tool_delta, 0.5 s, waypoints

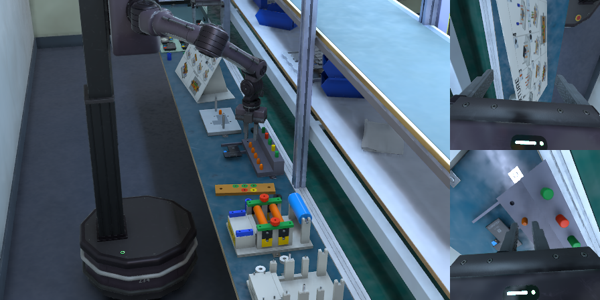R 96 1174 2263, 0 100 0, 95 0 -32, 24. L -76 922 2888, 0 100 0, -99 0 -11, 110. Base. Camera 1238, 0 48 88, 100 0 0

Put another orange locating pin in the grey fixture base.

R500500529500500500477 L499500500 B500500500
